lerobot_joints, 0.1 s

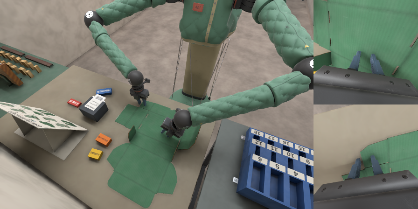R joints 73 50 -100 112 -108 69 -114, 659 -201 14, 0 8 -100, 1 100 8, 30. L joints 80 32 -106 90 96 -49 53, 803 30 21, 0 -40 -92, 0 92 -40, 29. Torso joints 748. Base. Camera 1186 187 781, -56 -30 -77, -43 90 -3
{"right_j1.pos": 72.7, "right_j2.pos": 50.3, "right_j3.pos": -99.6, "right_j4.pos": 112.3, "right_j5.pos": -108.1, "right_j6.pos": 69.3, "right_j7.pos": -114.0, "right_grip.pos": 28, "left_j1.pos": 80.2, "left_j2.pos": 32.1, "left_j3.pos": -106.4, "left_j4.pos": 90.0, "left_j5.pos": 95.9, "left_j6.pos": -48.7, "left_j7.pos": 52.7, "left_grip.pos": 27, "t1.pos": 747.8, "forward.pos": 0.0, "left.pos": 0.0, "turn_left.pos": 0.0}

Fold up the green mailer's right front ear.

{"right_j1.pos": 72.6, "right_j2.pos": 49.6, "right_j3.pos": -99.6, "right_j4.pos": 112.0, "right_j5.pos": -108.1, "right_j6.pos": 69.3, "right_j7.pos": -114.0, "right_grip.pos": 28, "left_j1.pos": 79.5, "left_j2.pos": 31.9, "left_j3.pos": -106.3, "left_j4.pos": 89.5, "left_j5.pos": 96.0, "left_j6.pos": -48.1, "left_j7.pos": 52.0, "left_grip.pos": 27, "t1.pos": 746.7, "forward.pos": 0.0, "left.pos": 0.0, "turn_left.pos": 0.0}
